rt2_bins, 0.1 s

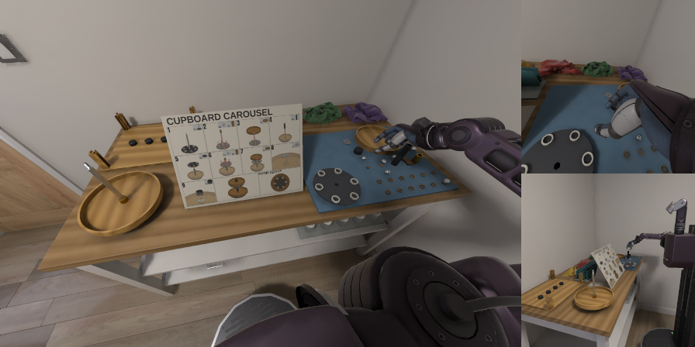R 337 -555 179, 42 32 -85, 69 -72 6, 20, tips 13 16 105, 13 62 105, 5 37 62, -8 34 56, -17 33 50. Base. Head -26 49. Camera 119 -38 528, 59 -29 -75, -45 -90 0

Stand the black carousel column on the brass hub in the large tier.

0 124 109 126 129 130 114 191 128 128 128 128 128 128 128 128 128 128 128 128 128 128 128 128 128 128 128 128
